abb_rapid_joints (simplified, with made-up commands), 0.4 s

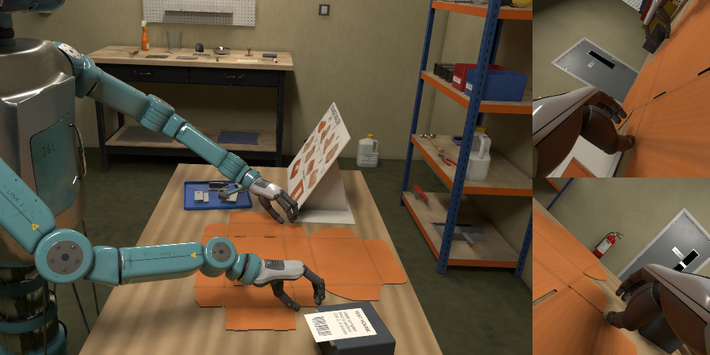R joints 40 8 -36 58 -22 -26 53, 685 -135 25, 50 3 -87, 86 7 50, 33, tips 15 24 124, 21 72 125, 4 72 125. L joints 55 39 -76 59 9 10 40, 650 245 25, 54 -13 -83, -62 61 -50, 33, tips 13 -24 124, 21 -72 125, 4 -72 125. Torso joints 335. Base. Camera 596 -995 657, 0 93 -38, 100 2 4
T_ROB_R: MoveAbsJ [40.0,8.3,-35.9,58.2,-22.1,-26.1,52.6], v10, fine, tool0;
T_ROB_R: g_MoveTo 32.7;
T_ROB_R: Set_thumb [15.3,24.4,123.8];
T_ROB_R: Set_index [21.1,72.1,125.2];
T_ROB_R: Set_middle [4.2,72.0,125.1];
T_ROB_L: MoveAbsJ [54.7,39.0,-75.7,58.9,9.4,10.2,40.0], v10, fine, tool0;
T_ROB_L: g_MoveTo 33.1;
T_ROB_L: Set_thumb [13.4,-24.1,123.5];
T_ROB_L: Set_index [21.1,-72.3,125.1];
T_ROB_L: Set_middle [4.2,-72.0,125.0];
Set_torso [334.9];
Set_base [0.0,0.0,0.0];

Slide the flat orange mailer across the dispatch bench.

T_ROB_R: MoveAbsJ [32.4,14.6,-35.6,73.3,-18.2,-33.8,50.6], v200, fine, tool0;
T_ROB_R: g_MoveTo 38.7;
T_ROB_R: Set_thumb [15.5,18.1,124.9];
T_ROB_R: Set_index [21.1,72.5,124.8];
T_ROB_L: MoveAbsJ [55.3,42.3,-79.4,68.0,10.3,5.2,42.4], v100, fine, tool0;
T_ROB_L: g_MoveTo 37.7;
T_ROB_L: Set_thumb [17.3,-18.9,124.8];
T_ROB_L: Set_index [21.0,-72.2,124.8];
T_ROB_L: Set_middle [4.2,-71.9,125.1];
Set_base [-0.1,0.1,0.0];
